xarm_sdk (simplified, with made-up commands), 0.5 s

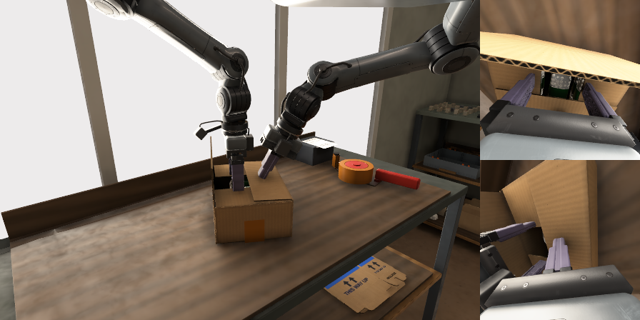R 404 -5 990, 18 44 -88, -21 -86 -47, 0. L 411 68 984, 0 0 -100, 98 -22 0, 94. Base. Camera -332 300 1325, 89 -29 -35, -32 -95 -3
right.set_servo_cartesian([403.7, -5.3, 989.9, -152.1, -3.4, -15.5])
right.set_gripper_position(0)
left.set_servo_cartesian([411.4, 68.5, 983.9, 179.9, 0.3, 77.2])
left.set_gripper_position(849)
base.move(0.0, 0.0, 0.0)

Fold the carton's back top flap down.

right.set_servo_cartesian([401.5, -9.4, 985.6, -152.9, -3.3, -15.2])
left.set_servo_cartesian([390.6, 81.5, 1073.9, 177.3, 5.6, 112.3])
left.set_gripper_position(474)
base.move(0.1, 0.0, 0.0)
